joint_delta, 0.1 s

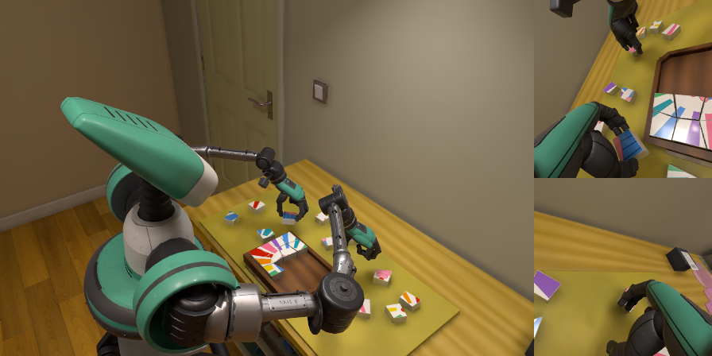R joints 80 17 -80 81 43 -94 92, 577 -32 93, -6 6 -100, 85 -52 -8, 54, tips 15 12 124, 24 81 126, 7 81 125, -9 40 66, -21 39 59. L joints 68 68 -68 112 79 -60 5, 477 212 103, -8 4 -100, -78 62 9, 41, tips 16 -18 124, 24 -73 126, 6 -74 125, -10 -41 60, -22 -41 54. Torso joints 283. Base. Camera -35 -703 947, 35 76 -55, 90 -43 -2

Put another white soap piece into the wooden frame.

R508472494394476474553501t500501500i500499500m500500500r500500500l500500500 L526452474525527461458486t500496500i500502500m500503500r500500501l500500500 B500500500
